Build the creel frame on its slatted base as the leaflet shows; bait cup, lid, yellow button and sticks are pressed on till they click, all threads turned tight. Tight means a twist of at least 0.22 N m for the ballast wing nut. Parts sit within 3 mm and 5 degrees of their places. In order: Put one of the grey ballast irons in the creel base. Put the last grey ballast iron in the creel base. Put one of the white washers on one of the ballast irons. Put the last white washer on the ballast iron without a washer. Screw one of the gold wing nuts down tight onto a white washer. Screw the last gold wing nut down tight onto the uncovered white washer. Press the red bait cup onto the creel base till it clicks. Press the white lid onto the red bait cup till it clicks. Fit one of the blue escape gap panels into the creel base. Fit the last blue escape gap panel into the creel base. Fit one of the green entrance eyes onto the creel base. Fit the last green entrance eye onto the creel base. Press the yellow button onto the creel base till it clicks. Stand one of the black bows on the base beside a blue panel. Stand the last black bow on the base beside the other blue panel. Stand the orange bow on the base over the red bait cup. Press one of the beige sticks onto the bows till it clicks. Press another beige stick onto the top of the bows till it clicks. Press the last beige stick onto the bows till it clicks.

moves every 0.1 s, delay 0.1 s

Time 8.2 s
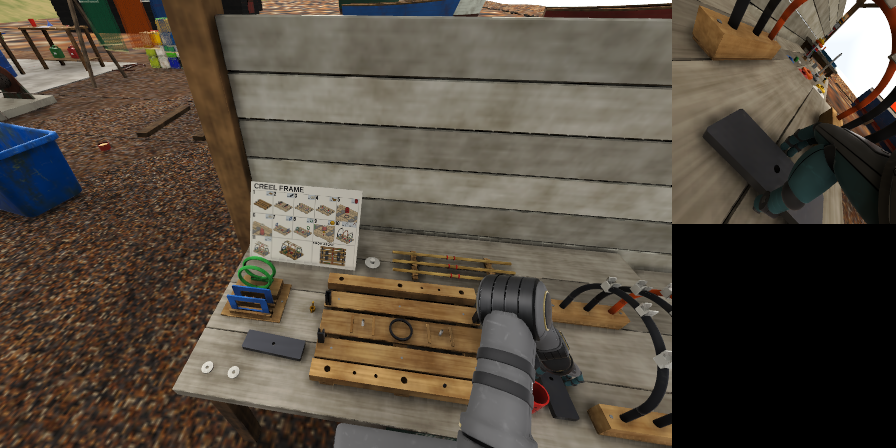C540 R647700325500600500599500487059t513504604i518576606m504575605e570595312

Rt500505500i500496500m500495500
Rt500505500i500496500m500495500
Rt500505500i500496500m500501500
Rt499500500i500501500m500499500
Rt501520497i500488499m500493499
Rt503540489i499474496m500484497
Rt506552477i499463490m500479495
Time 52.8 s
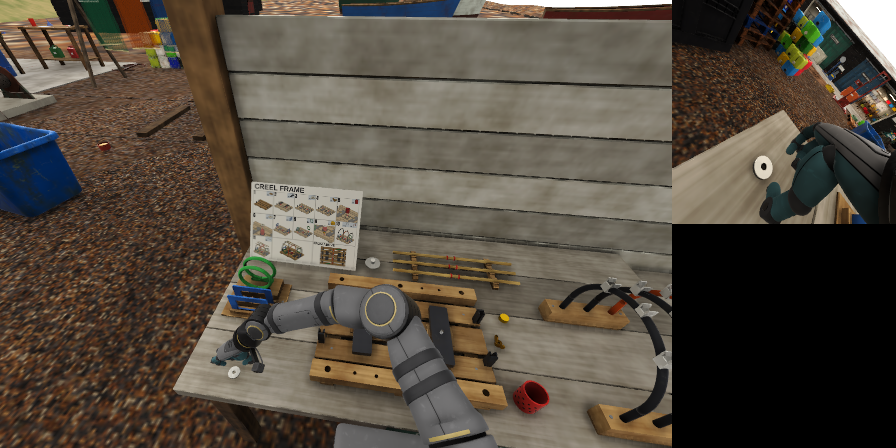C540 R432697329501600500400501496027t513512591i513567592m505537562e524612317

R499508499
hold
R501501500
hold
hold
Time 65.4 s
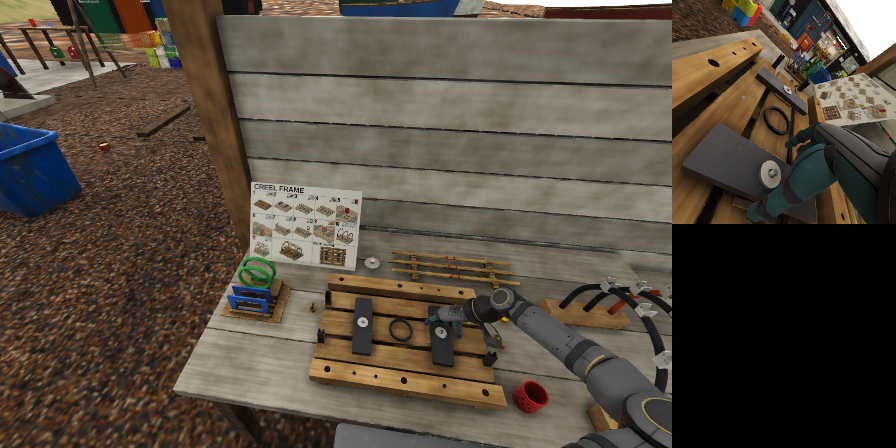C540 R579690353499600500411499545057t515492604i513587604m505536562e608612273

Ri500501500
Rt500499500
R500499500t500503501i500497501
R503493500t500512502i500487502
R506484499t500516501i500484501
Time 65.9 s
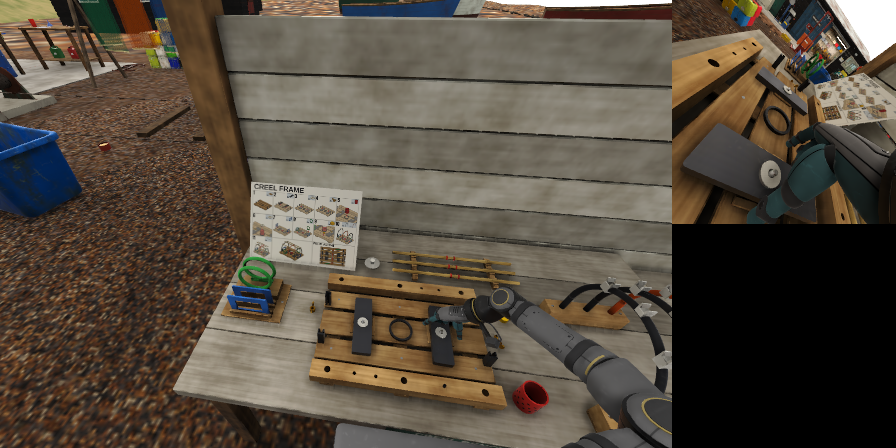C540 R579689353499600500411499545055t513493604i513585605m505536562e608612273

R518481499500502500500t500514500i500486500
R532485497500503500500t500510500i500489500
R546493497500504500500t500511500i500488500
R554499496500505500500t500510500i500491500
R557503496500505500500t500506500i500497500m500500499
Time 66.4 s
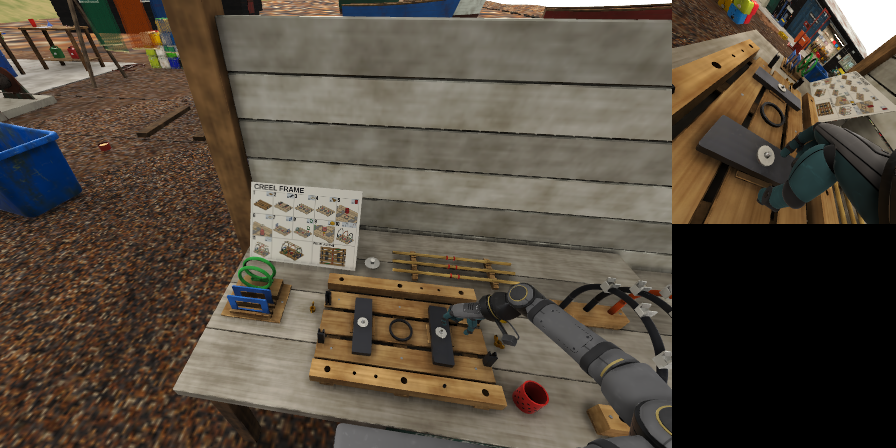C540 R591685352499600500412499548026t513512605i513564605m505536562e609611270

R558504496499506499500t500501500i500498500m500501500e501513497
R558505496499506499500t500503500i500496500
R558505496500506499500i500496500
R555508496500505499500t500505500
R551512496500505499500t500504499i500496499m500499500
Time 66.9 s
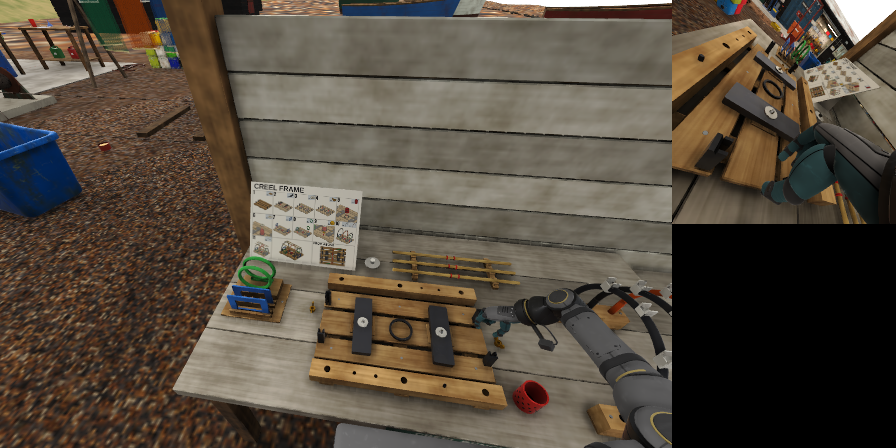C540 R613686351500600500416500555019t513517605i513560605m505537562e609616270

R539518497t500501500i500499500
R524524499t500501500i500501500
R511522500500501500500i500501500
R503516500i500501500
R500508500
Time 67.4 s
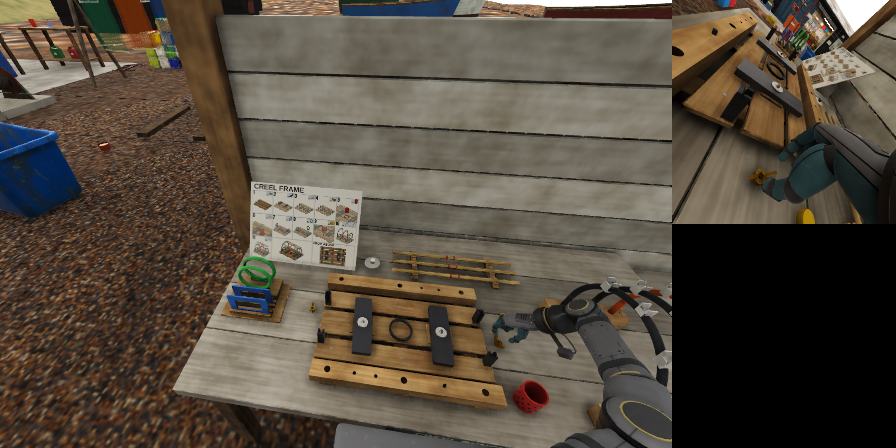C540 R623694350500600500418500557017t513519605i513559605m505536562e607622275

R500503500
hold
R500501501
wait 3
R500506500
R500513500
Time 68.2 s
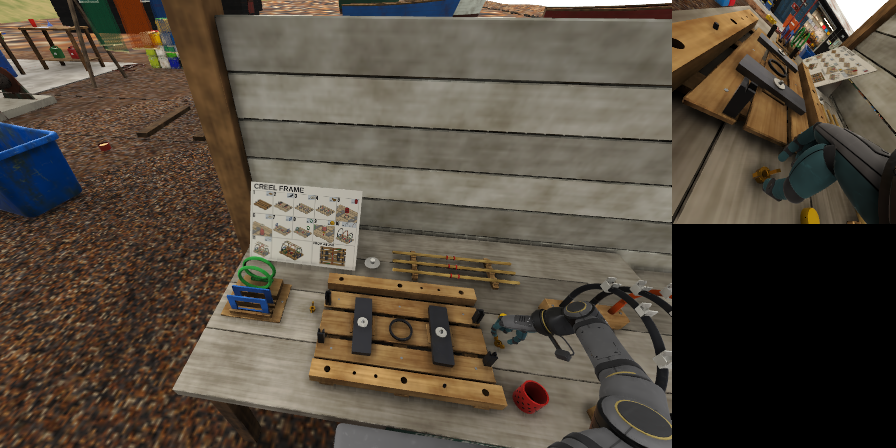C540 R624695350500600500418500557017t513519605i513560605m505536562e607623276

R499519500
R499520500t500503500i500498500
R499515500t500505500i500496500
R500509500t500505500
Rt500505500i500496500
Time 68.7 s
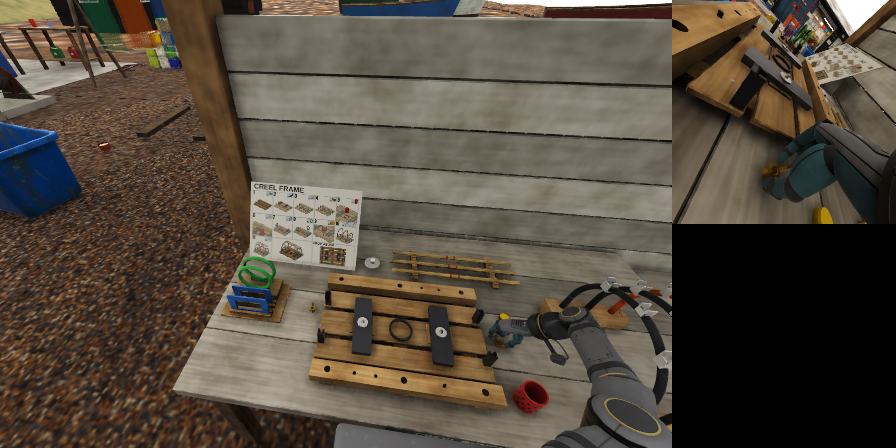C540 R623701350500600500418500557012t513522605i513557605m505536562e606627277

R500501500t500504500i500496500
Rt500504500i500496500
Rt500501500i500499500
Rt500507498i501493498m500500499
Rt501515495i502486495m500500497
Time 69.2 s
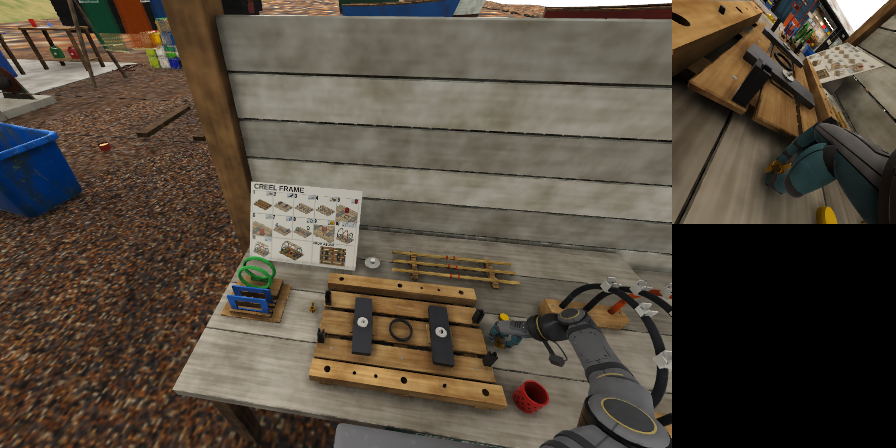C540 R623702350500600500418500557007t513526605i513554605m505536562e606627277

Rt502520492i503481492
Ri503482493m500500497
R499492500500499500500t502519493i503481493m500500497
R498479500
R487467501500496500500m500500497
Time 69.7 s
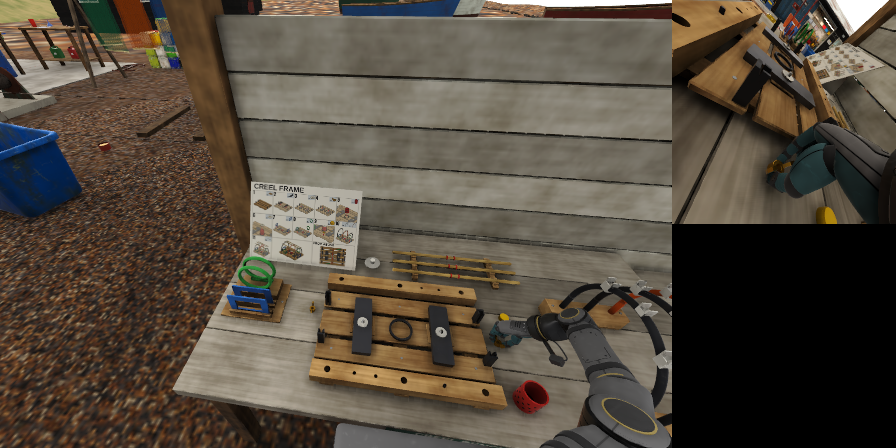C540 R623700350500600500418500557005t513527604i513553605m506536558e606626277

R468462503500492500500e507474484
R450463504500487500500
R437466505500484500500m500500498
R432469505500483500500
R430471505500482500500
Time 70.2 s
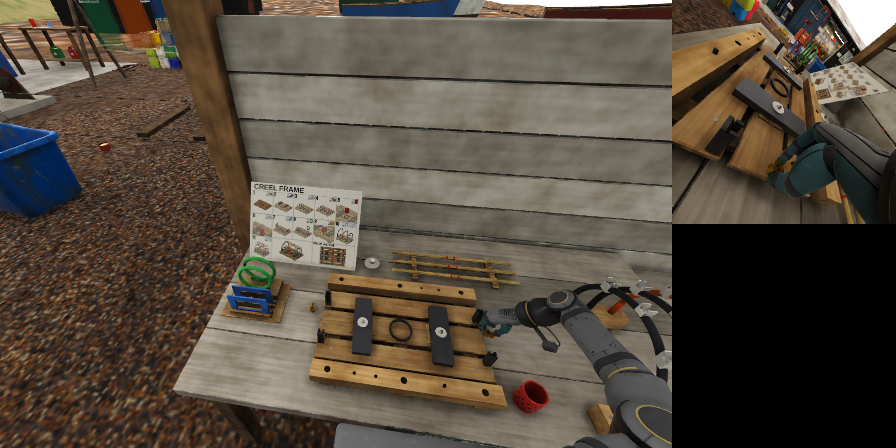C540 R606687352501600500410500543005t513527604i513553605m506536555e608615272

R430473505499482501500m500501498e497482505
R431475505499482501500
R442485504499485501500
R460502503500490500500
R478515502
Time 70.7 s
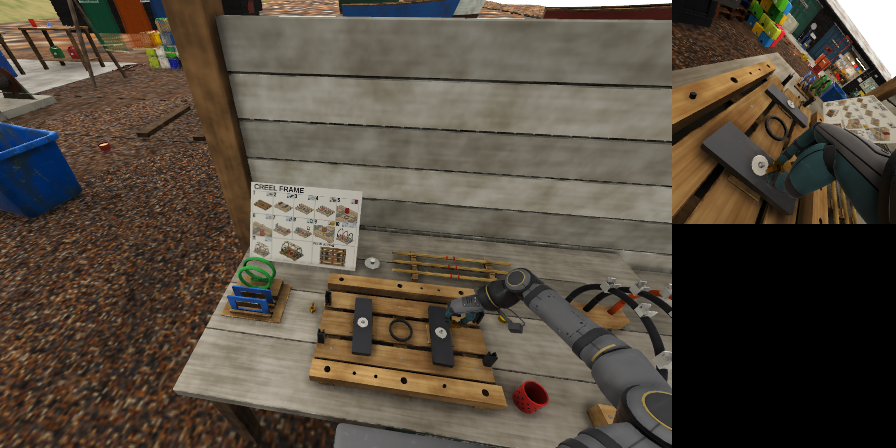C540 R582679353501600500403501523005t513527604i513553605m506537553e607610276

R491520501
R497517501500499501500
R499511500
R500507500
hold
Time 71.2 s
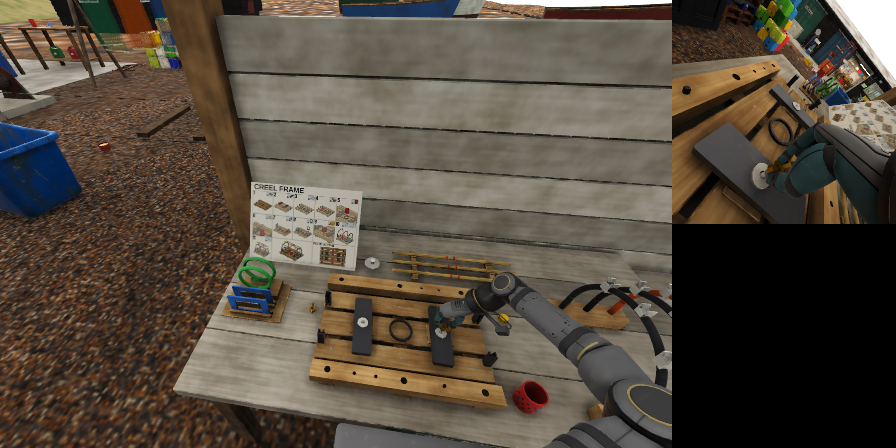C540 R579685353500600500402500521005t513527604i513553605m506537553e607613277

R500502500
hold
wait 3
R501501500
R501503500
R501505500
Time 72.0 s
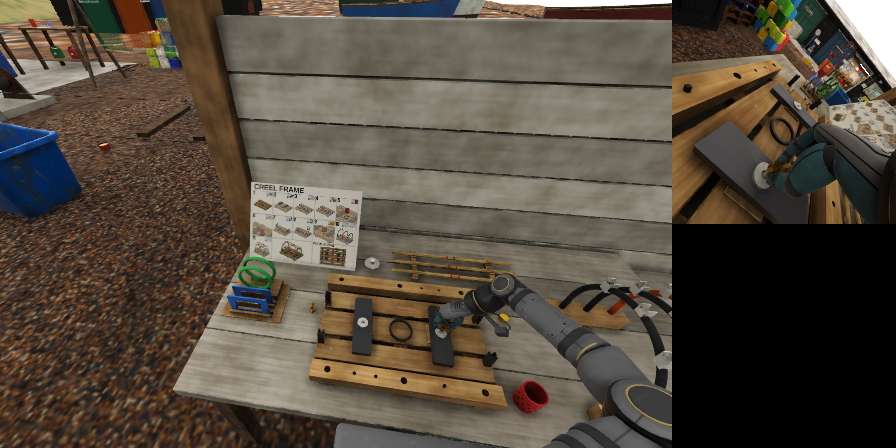C540 R579686353500600500402500521005t513527604i513553605m506537553e607613278

R501506501
R500507501
R500507501
R500508500
R500507500
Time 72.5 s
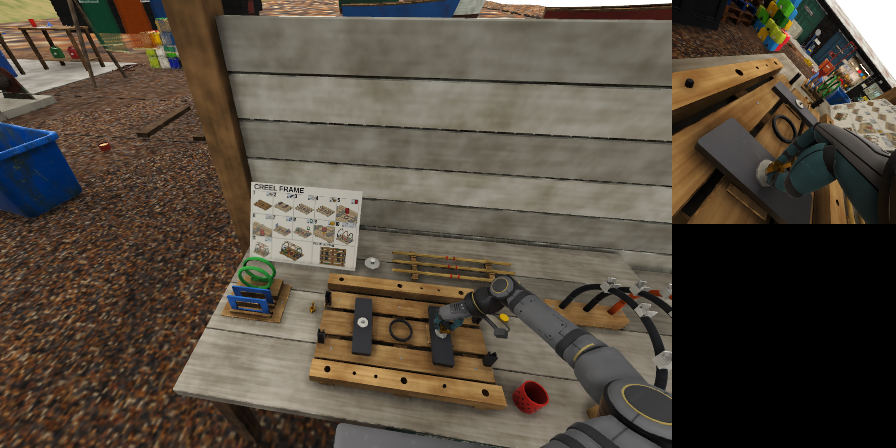C540 R580689353500600500402500521005t513527604i513553605m506537553e606615278

R500505500
hold
R500500500
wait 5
Rt501513496i502488496
Rt500503499i500497499
Rt500499500i500501500
Rt500499500i500501500
Rt500498500i500502500
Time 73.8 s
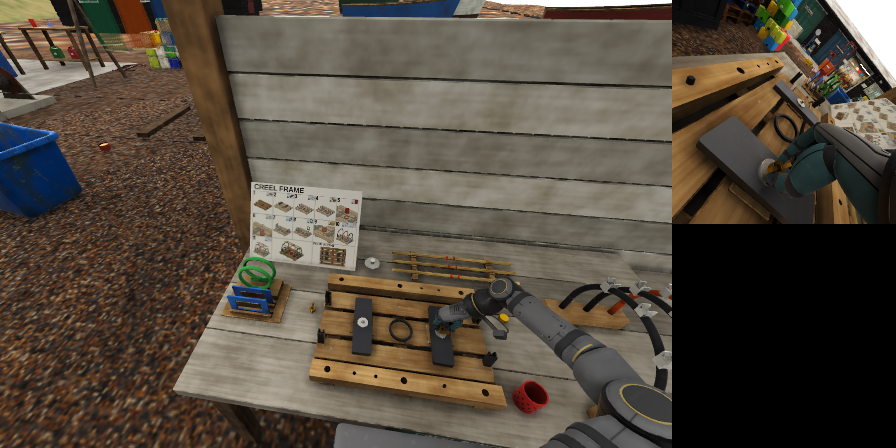C540 R580689353500600500402500521008t513525604i513555605m506537553e606615278

Rt501500500i500499500
R500498500t500496500i500504500
R500495500t500489500i500510500m500499504
R502493500t500488500i500512500m500500505
R504493501t500490500i500508500m500500505
R510495506m500500505
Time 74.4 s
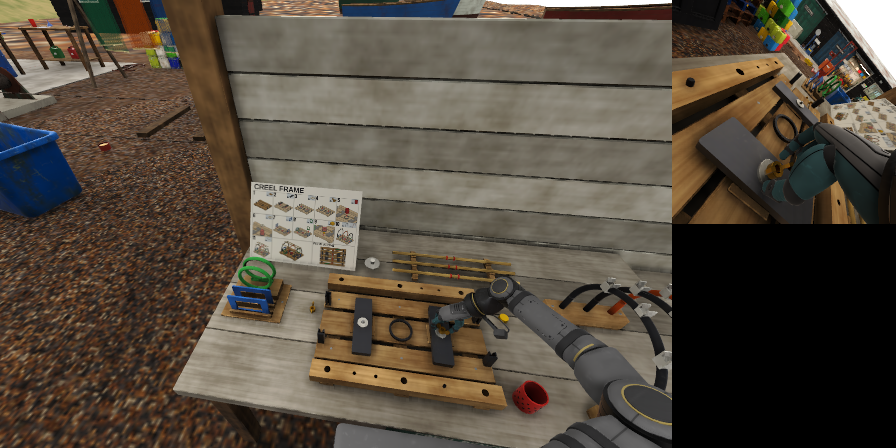C540 R580688353500600500402500521025t513514604i513566605m506537557e607614278

R516497511500501499500m500500505
R521499511
R524499506
R523500497501501500500
R520500488i500497500
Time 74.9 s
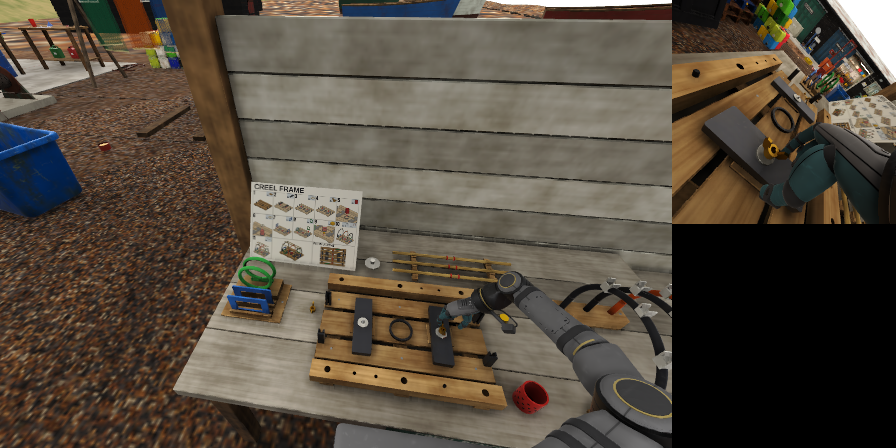C540 R587687356500600500402501522029t513512604i513570605m506537562e606615280

R512500481500502500500
R504500477i500494500
R493500478
R484501482500501500500i501494500
R478501491i502494500
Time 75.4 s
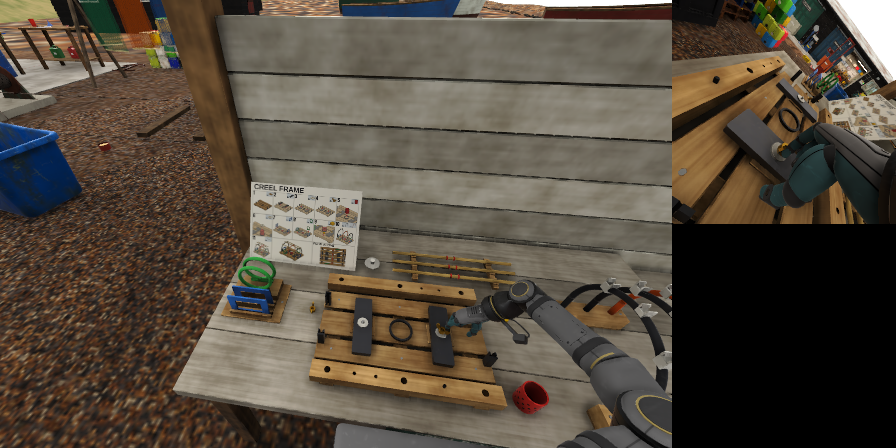C540 R588687349501600500403501524028t513512604i511567605m506537562e608613273

R476501499
R479501510i502500500
R485501518499500500500i501504501e495505517
R496501522500501500500i501507501e495509517
R506500524500502500500i499510501
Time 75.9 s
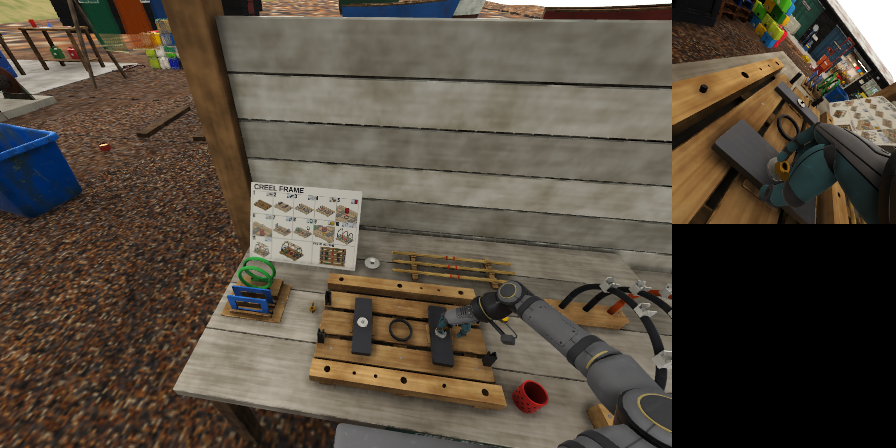C540 R582687352500600500403500524024t513512604i515560605m506537562e607612276

R516501518i499509501
R521501509i499506500
R522500497500501500500i498502500
R519500488500502500500i498498500
R511500480i498495500
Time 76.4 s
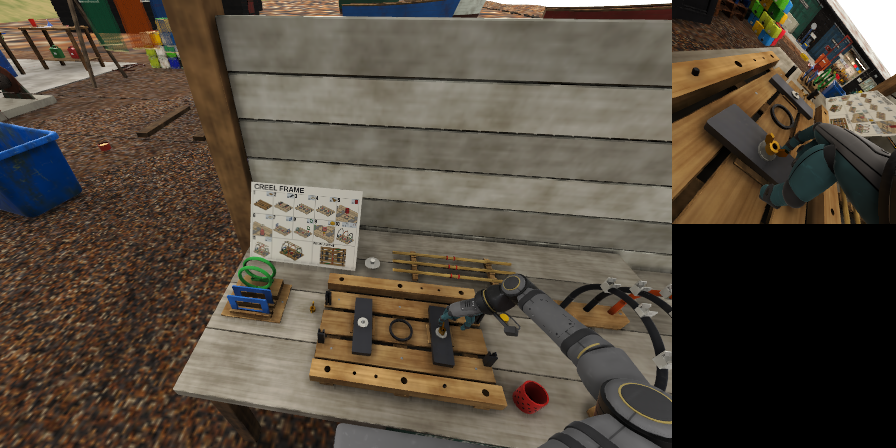C540 R589688355500600500403500526031t513512604i513574606m506537562e607615278

R503500477i499493500
R492500478500501500500i500491500
R482501480i502491500
R477501490i502494499
R476501501499500500500i502498500
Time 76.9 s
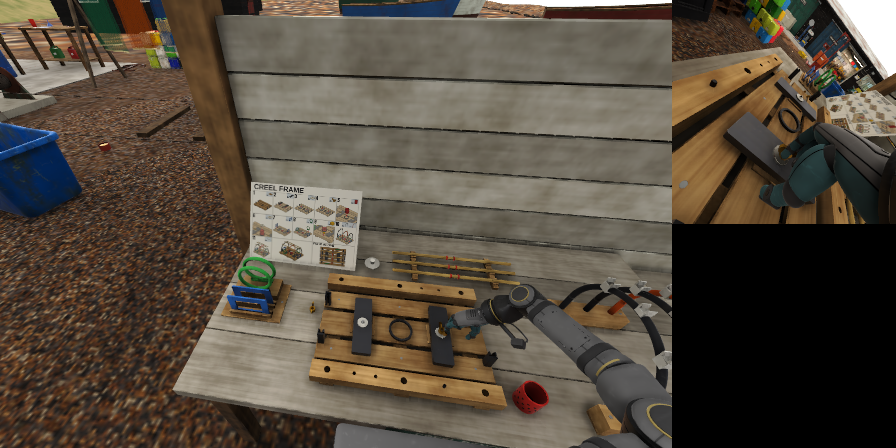C540 R587688348500600500404500528026t513512604i512563605m506537562e608612271

R480501512
R486501519500501500500i501505501
R497500523i500507501
R507500523i499509500
R516500516500501500500i498508500
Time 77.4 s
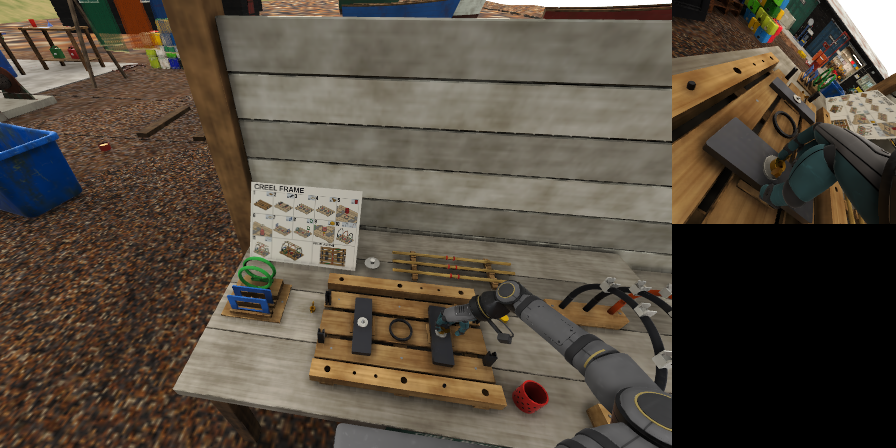C540 R583688354500600500404500529027t513512604i514566605m506537562e607613277

R521500507
R522500496500502500500e502504494
R519500487i499498500e505502485
R511500481i499495500e506498479
R501500477500501500500i500493500e507496477
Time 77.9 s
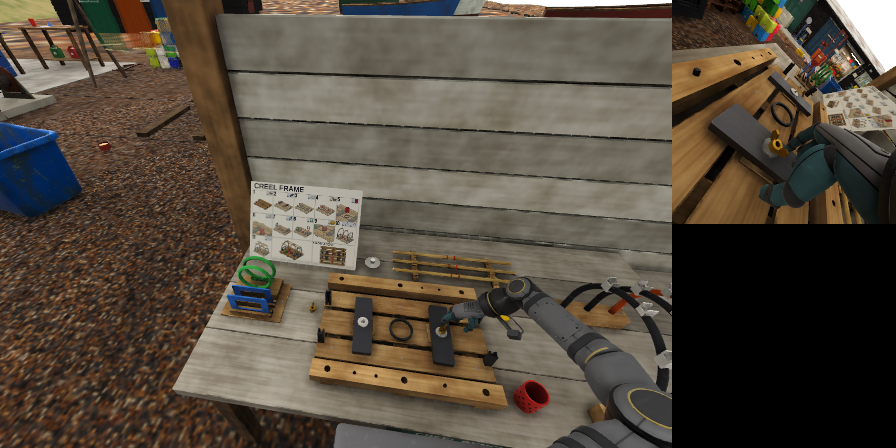C540 R590688353500600500405500531031t513512604i511574605m506537562e608614275

R491501479i501492500
R482501482499501500500i502492500
R477501492
R476501501i502495500
R480501511500500500500i502499501
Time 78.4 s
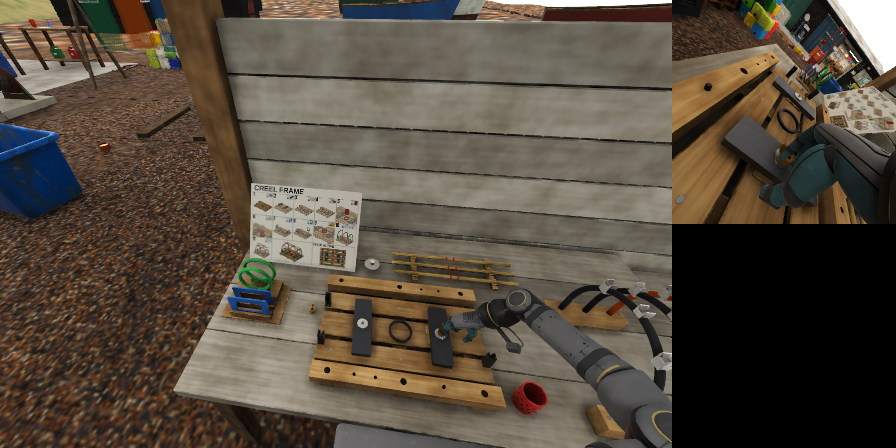C540 R585689348500600500405500533025t513512604i512561605m506537562e609613270

R487501520i502503501
R497501523500501500500i501507501
R507501524i499512501
R517501518i497511501
R522501507500502500500i497508500
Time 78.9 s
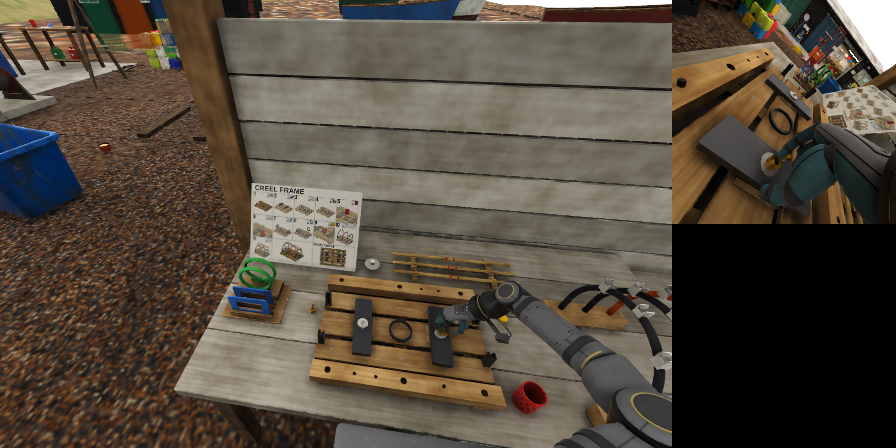C540 R584690355500600500406500533028t513512604i515568606m506537562e607615276

R522500495i498503500
R518500486i498499500
R510500480i498496500
R500500477500501499500i499493500
R490501479500501500500i500491500
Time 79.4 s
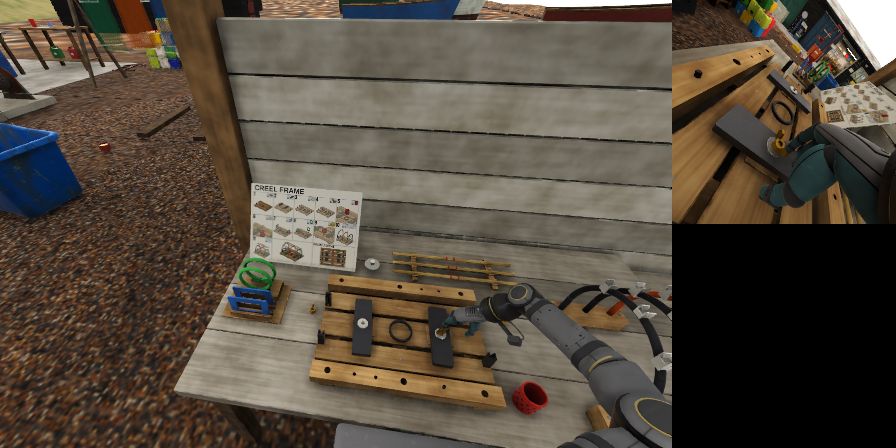C541 R590690351500600501406500535031t513512604i510574605m506537562e608614272

R480501482i502491500
R476501492500500500500i502494500
R476501503499500500500i502497500e499500503
R481501513499501500500i502501500
R487501520499500500500t500502500i501502500
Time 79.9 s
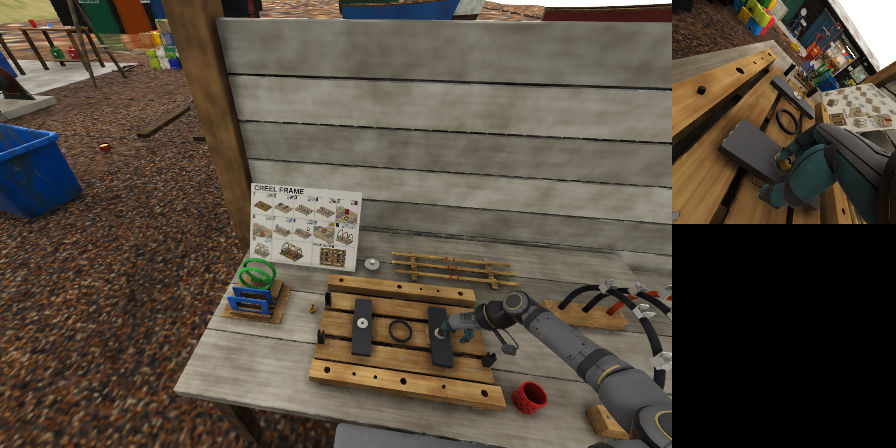C540 R583689349500600500407500536024t513512604i513559605m506537562e609612270

R491501519500496500500t500503500
R494502515501491500500i498503501
R494503509500486500500
R495503504500484500500t500504500i499497500m500500499
R496502502500485500500t500504500i500496500m500500497
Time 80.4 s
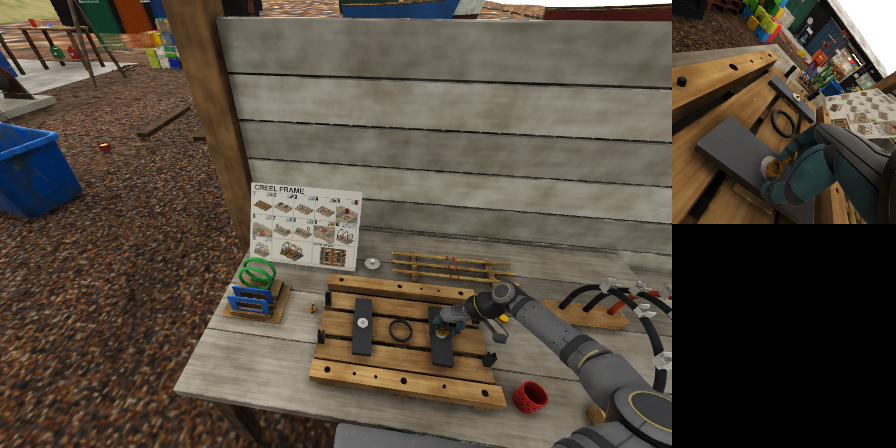C540 R580690353500600500403500525022t513515604i513561605m506537562e607615277

R497502501500486500500t500504500
Rt500504500i500496500m500500497
R499501500
R499500500500498500500t500501500i500502500m500500503
Rm500499503
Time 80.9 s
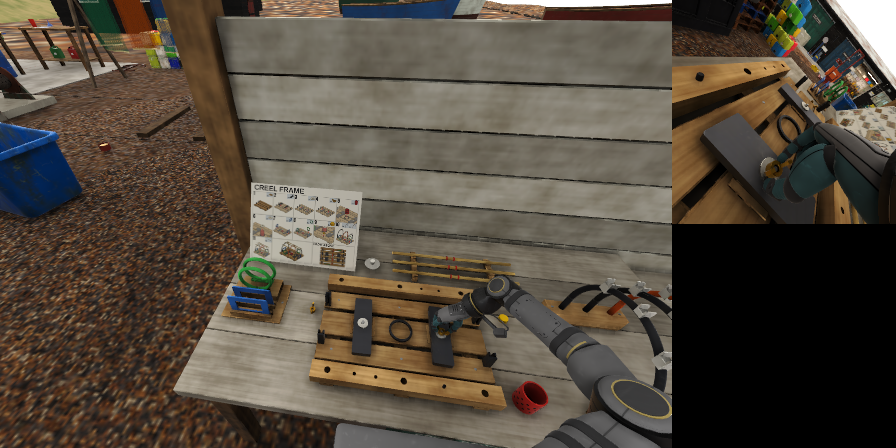C540 R579691354500600500401500513014t513520604i513557605m506537559e606616280

Rt500499500
Rm499500502
R500500500t500505500i500496500
R500501500
hold
Rt500504500i500496500
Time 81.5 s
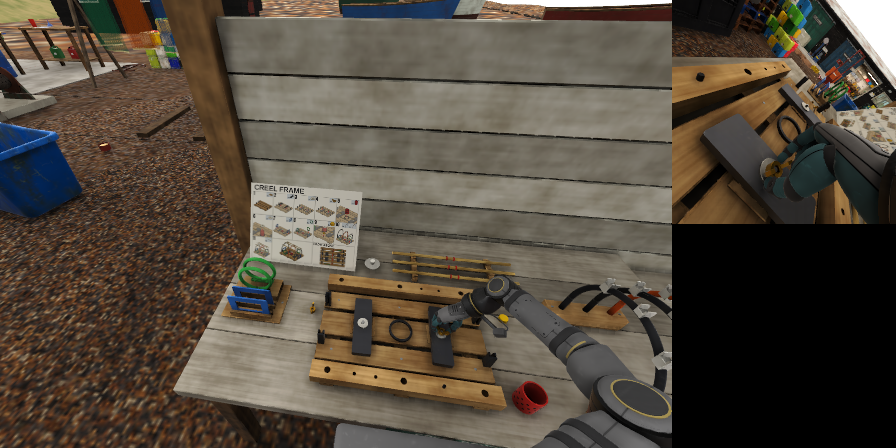C540 R579691354500600500401500513011t513523604i513556605m505536562e606616280

R500500500500504500500t500504500i500496500
R500500500500512500500t500499500i500496500
R500500500500519500500t500501500i500499500
R500500500500524500500t501513496i501488496m500500499
R500500500500525500500t503525490i504477490m501500497
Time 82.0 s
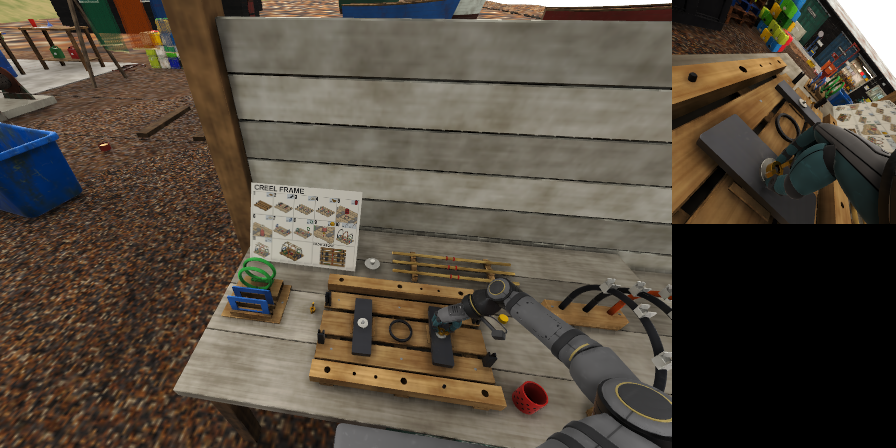C540 R579691354500600500403500525009t512524605i513554606m505536563e607614277

R501500500500526500500t505532485i506470484
R500500501500526500500m500500497
R500499501501526500500t505531485i506471484m500500497e502485486
R500499501501526500500
R501499501501526500500t506531485m500500497
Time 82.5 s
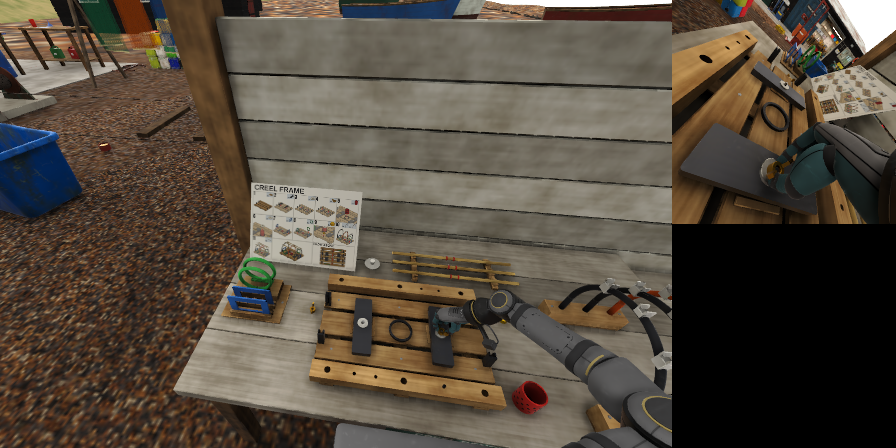C540 R579691354501600500417501556005t510527604i513551605m505537558e608608271

R501499501500526500500
R501499501500526500500
R501499501500526500500t509531485i505472485m500500498
R501500501500526500500
R500500501500526500500
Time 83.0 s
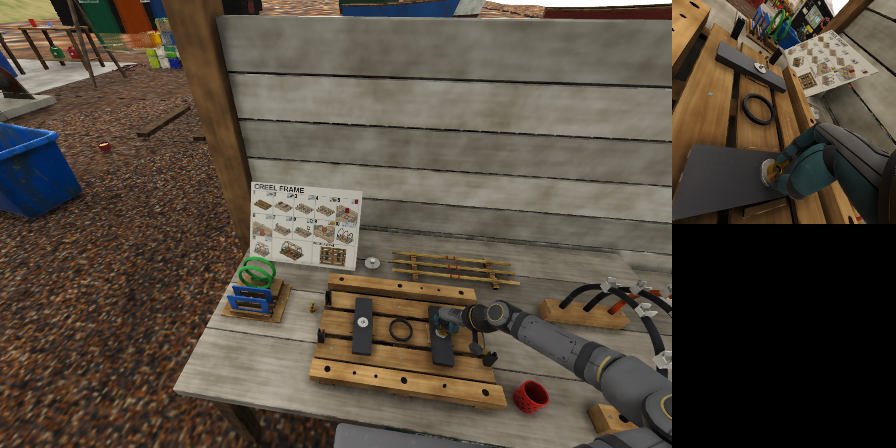C540 R579690354500600500441500581004t508527604i514551605m505537555e606597271

R500500501500526500500t510531485m500501498
R500500501500526500500
R501500501500526500500
R501500501500527499500t513531484
R501500501500527499500
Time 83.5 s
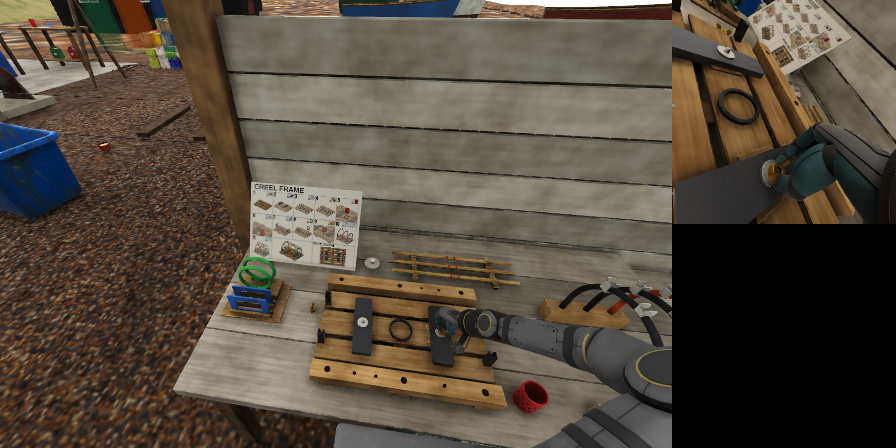C540 R579690354500600499472500596004t506527603i514551605m505538553e595582281

R502499501500527499500
R502499501500527499500
R502499501500527499500t516531485
R502499500501527499500
R502499500501526499500
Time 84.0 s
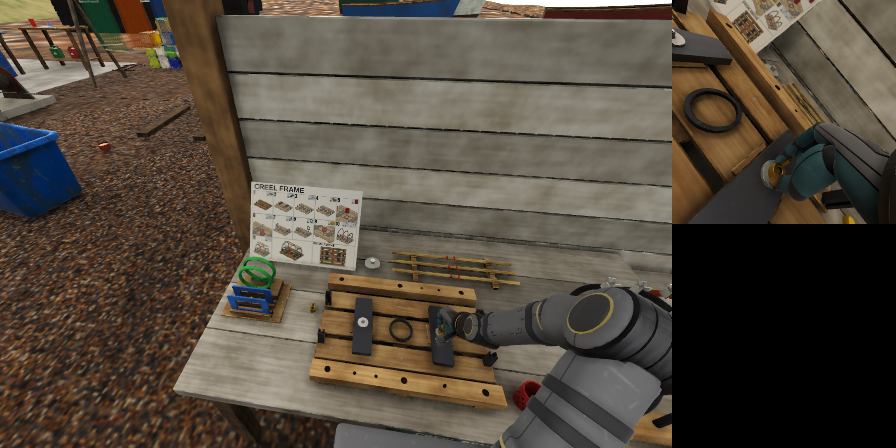C540 R579690354500600499507501600004t504528603i515550605m505538553e578574292

R502499500501524499500t517531484
R501499500500522499500
R501499500500521499500
R501499500500521499500
R501499500500521500500t518532484
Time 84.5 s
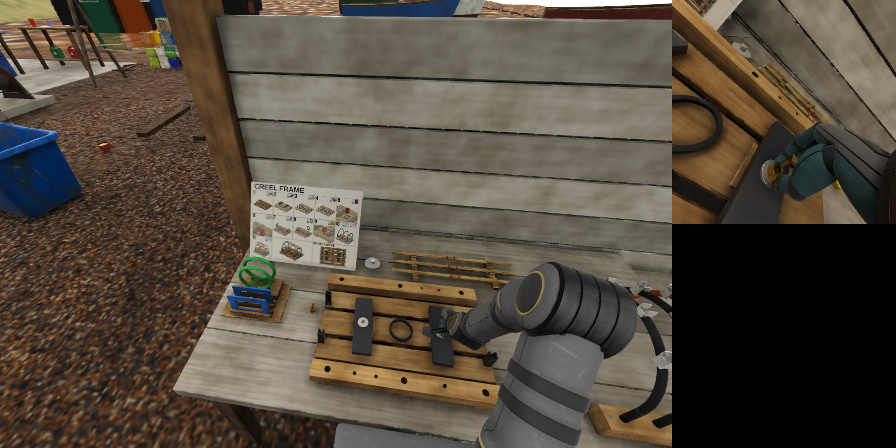C540 R579690354500600500536500593004t506527603i515550605m505538553e566572298

R501499500501521500500
R501499499501521500500
R501499499501521499500
R501499499500521499500t520532483
R501499499500521499500
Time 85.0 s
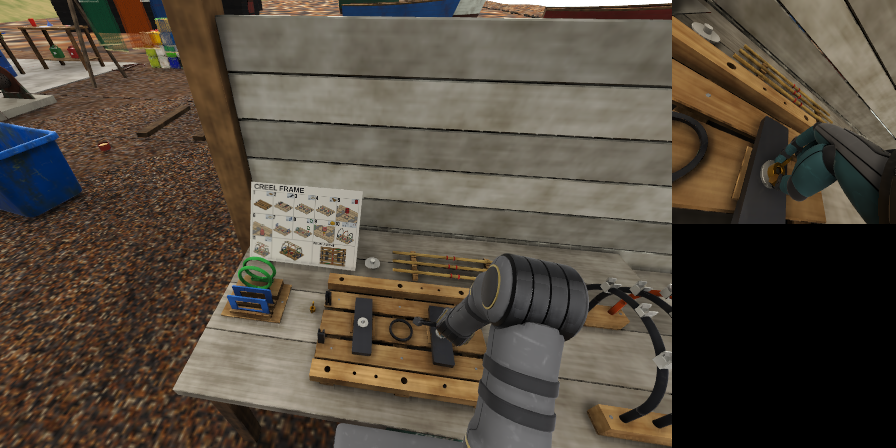C540 R579690354500600500559500581004t505528603i515550605m505538553e557572301

R501499499500521499500
R500499499500522499500t522532482
R500499499500522499500
R500499499500519499500
hold
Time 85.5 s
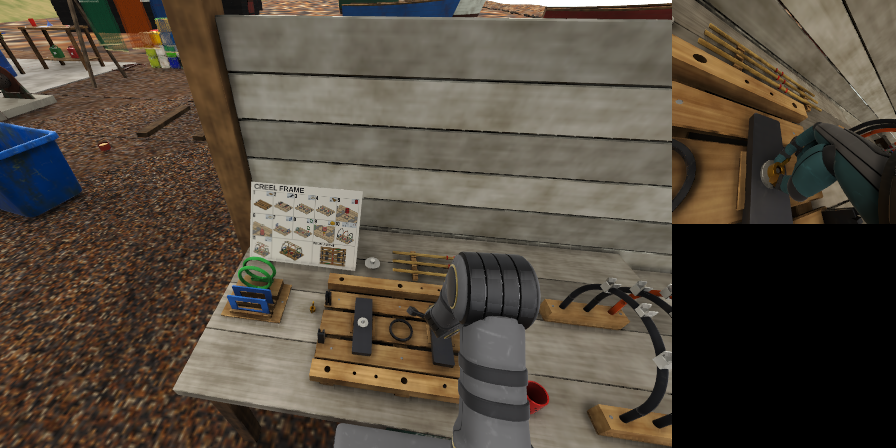C540 R579690354500600500578500563003t504529603i516550605m505538553e547573304

hold
hold
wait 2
R501499499t517524490i502476488
Rt507508498i500492497
Rt500499500i500501500
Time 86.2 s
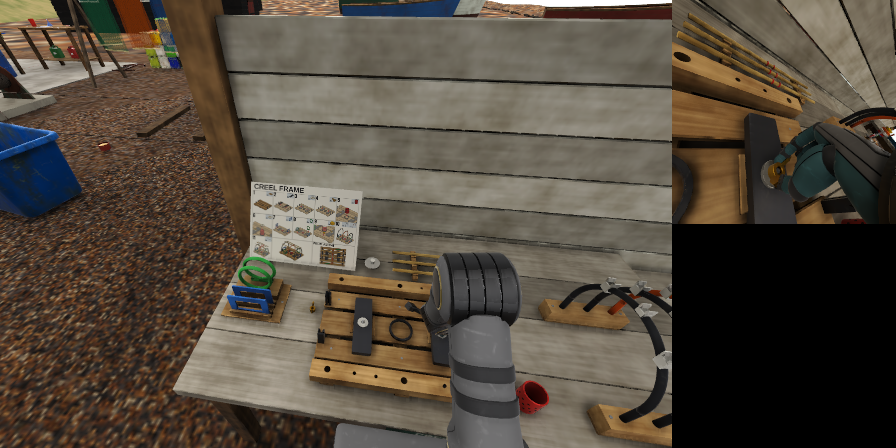C540 R579690354500600500581500558003t502529602i516550605m505538553e545573304

Rt501498500i500502500
Rt502498500i500503500
R501498498t503497500i500503500
R501490499t504492501i499507500m500500501
R501481499t510488503i498511501m500499505
